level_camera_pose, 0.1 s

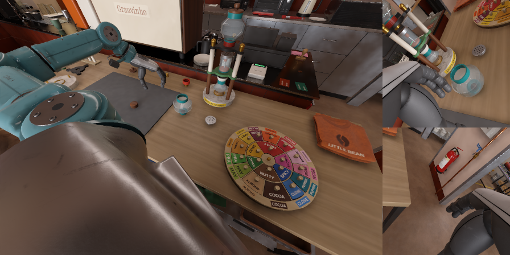R 490 320 -274, 0 100 0, 95 0 31, 96, tips 15 -12 123, 21 106 124, 4 106 125. L -170 338 514, 1 100 0, -95 0 -33, 58, tips 15 -10 125, 24 -83 126, 7 -84 126. Base. Head 52 52. Camera 522, 0 78 62, 100 0 0
R623580182500600500595500531096t500500500i500500500m500500500 L457584379501600500405500467058t500500500i500500500m500500500 B500500500 E500500

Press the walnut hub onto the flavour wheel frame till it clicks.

L439592385500600500403500475058
